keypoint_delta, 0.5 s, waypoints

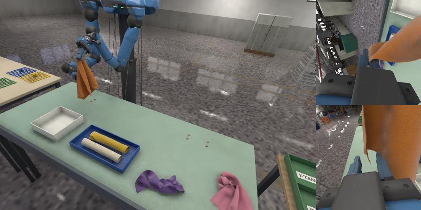R -486 566 1065, 89 17 -42, -43 0 -90, 38. L -470 357 961, -15 54 -83, 35 81 47, 6. Base. Camera 824, 5 58 81, 100 -8 0

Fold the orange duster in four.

R500500500491500482509500518 L500500500498495497502505503 B500500500
